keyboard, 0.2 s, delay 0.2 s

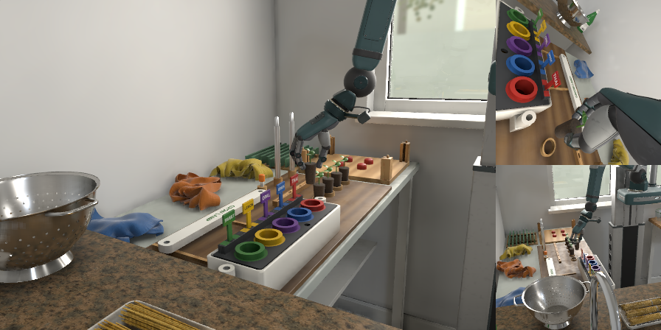R 151 273 1010, -1 98 18, -100 -1 -3, 26, tips 15 26 124, 21 67 125, 4 67 126. Base. Camera 427, -1 26 97, 100 4 0

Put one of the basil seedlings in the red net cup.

> a4 r4 s39 q4 x16
